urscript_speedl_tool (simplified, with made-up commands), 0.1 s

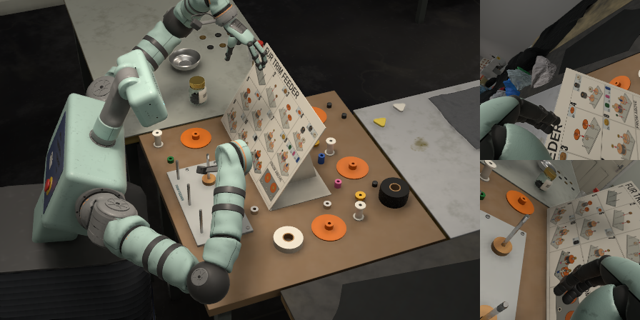R -7 1291 1300, 0 100 0, 20 0 98, 54, tips 12 6 104, 18 72 106, 4 73 105. L 12 1102 1560, 5 100 -3, -88 6 47, 81, tips 13 10 103, 18 -89 104, 3 -89 105. Base. Camera 1428, 0 68 73, 100 0 0

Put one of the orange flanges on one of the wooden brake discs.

right: speedl(in_tool([0.000, 0.000, 0.000, 0.00, 0.00, 0.00]), a=5)
right: rq_move(84)
right: set_thumb([0.000, 0.000, 0.000])
right: set_index([0.000, 0.000, 0.000])
right: set_middle([0.000, 0.000, 0.000])
left: speedl(in_tool([0.000, 0.000, 0.000, 0.00, 0.00, 0.00]), a=5)
left: rq_move(0)
left: set_thumb([0.000, 0.000, 0.000])
left: set_index([0.000, 0.000, 0.000])
left: set_middle([0.000, 0.000, 0.000])
set_base([0.020, 0.054, -0.10])
